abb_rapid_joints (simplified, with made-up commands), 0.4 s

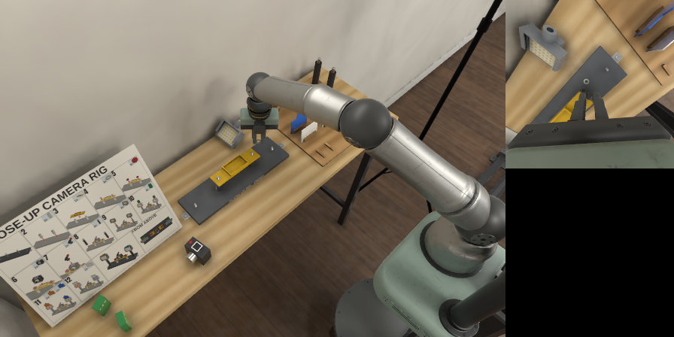R joints -33 52 -36 77 32 61 34, 651 131 110, 0 0 -100, -66 -75 0, 14. Torso joints 577. Base. Camera 85 679 1060, 42 -39 -82, -67 -74 1
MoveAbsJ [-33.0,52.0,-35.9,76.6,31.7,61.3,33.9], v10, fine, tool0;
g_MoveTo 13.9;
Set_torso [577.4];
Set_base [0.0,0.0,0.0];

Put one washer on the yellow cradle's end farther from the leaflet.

MoveAbsJ [-34.8,51.9,-32.9,76.8,29.5,59.4,27.0], v100, fine, tool0;
g_MoveTo 7.3;
Set_base [0.0,-0.1,0.0];
